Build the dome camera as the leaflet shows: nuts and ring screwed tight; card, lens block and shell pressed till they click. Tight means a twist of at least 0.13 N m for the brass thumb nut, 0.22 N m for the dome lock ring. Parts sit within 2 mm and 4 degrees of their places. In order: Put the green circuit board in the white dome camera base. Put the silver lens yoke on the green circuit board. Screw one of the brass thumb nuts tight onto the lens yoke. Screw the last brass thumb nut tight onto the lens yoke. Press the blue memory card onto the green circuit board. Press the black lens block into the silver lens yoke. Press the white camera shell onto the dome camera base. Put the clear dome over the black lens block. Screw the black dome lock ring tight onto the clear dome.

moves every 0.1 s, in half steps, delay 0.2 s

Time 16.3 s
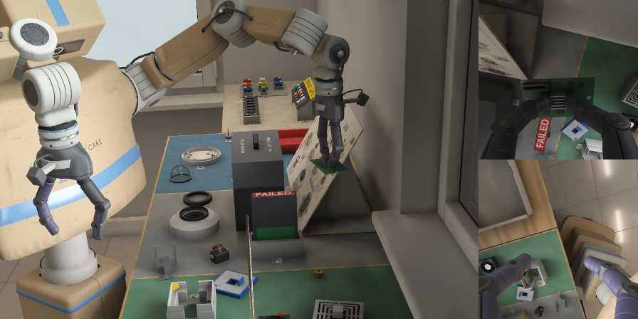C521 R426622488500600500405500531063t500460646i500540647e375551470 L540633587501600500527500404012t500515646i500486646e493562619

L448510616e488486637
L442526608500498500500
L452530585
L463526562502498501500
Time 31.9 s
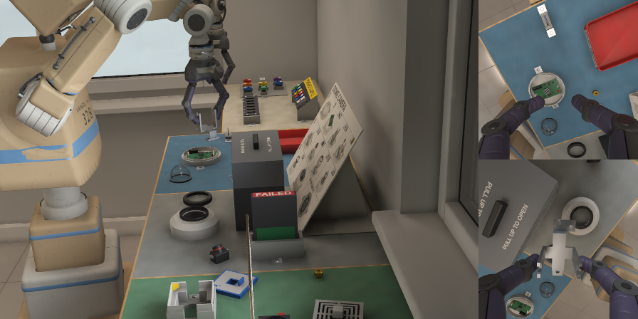C521 R472625644500600501415500448039t500473645i500529646e436548600 L472632763500600501595500469032t500524646i500476647e415559762

B504570550
B504569549
R499498497 B504565546
B504560543
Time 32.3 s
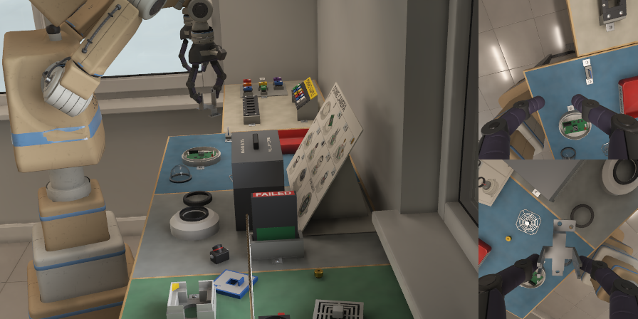C521 R470625690500600500423500436039t500473645i500529646e441548641 L452632807500600500599500483032t500524646i500476647e396559797

B503553538
B503544532
B503535525
B502527519
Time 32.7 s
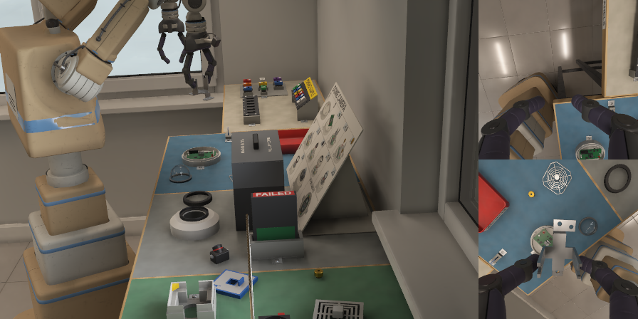C521 R462625728500600500432500427039t500473645i500529646e440548675 L430633842500600500600500496032t500524646i500476647e376559825

B501517511
hold
hold
hold
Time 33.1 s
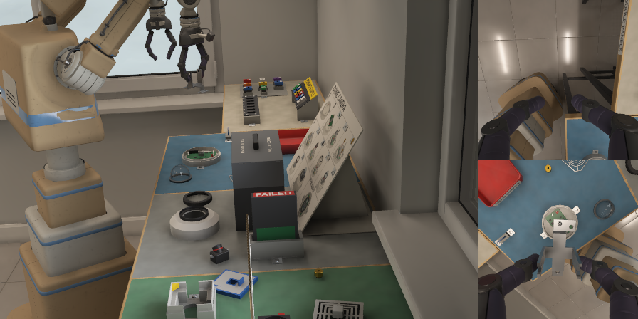C521 R457625745500600500436500423039t500473645i500529646e438548691 L419633857500600500600500502032t500524646i500476647e366559837

hold
hold
R497522497500474500500 L496498499
R498548493500446500500
